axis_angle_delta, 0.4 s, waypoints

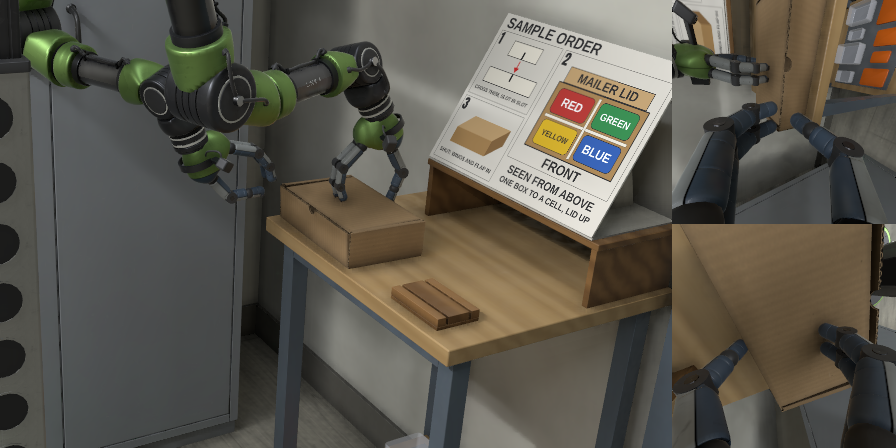R 536 -79 73, -15 0 -99, -96 23 15, 79, tips 0 -49 146, 12 45 146, -12 48 146. L 351 -29 102, 87 -8 -48, -49 1 -87, 14, tips 0 16 146, 12 -16 147, -12 -15 147. Base. Camera -434 -1483 706, 50 78 -38, 85 -52 7

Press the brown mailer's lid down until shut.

right position: -0.1 0.0 -0.2; rotation: -0.14 -0.99 -0.05 0.8; gripper: 7.8; thumb: 0.0 0.1 0.0; index: 0.0 -0.1 0.0; middle: 0.0 -0.1 0.0
left position: -0.7 1.5 0.9; rotation: 0.48 -0.56 0.68 0.2; gripper: 1.5; thumb: 0.0 0.0 0.0; index: 0.0 0.0 0.0; middle: 0.0 0.0 0.0
base: 0.0 0.0 0.0
